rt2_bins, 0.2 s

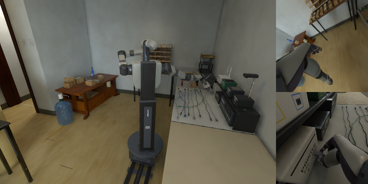R 210 -870 40, -23 -58 -78, -93 36 0, 2, tips 16 36 123, 15 61 125, 6 45 62, -10 43 55, -22 42 51. L 516 -70 322, 0 0 -100, -100 0 0, 96, tips 15 12 123, 21 -106 124, 4 -106 125, -13 -107 122, -28 -104 102. Base. Camera -1368 170 719, 92 -5 -39, -6 -100 -1

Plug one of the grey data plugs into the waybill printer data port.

0 129 132 128 128 128 128 254 128 128 128 128 128 128 128 128 128 128 128 128 128 128 128 128 128 128 128 128 128 0 128 128 128 128 128 128 128 128 128 128 128 128 128 128 128 128 128 128
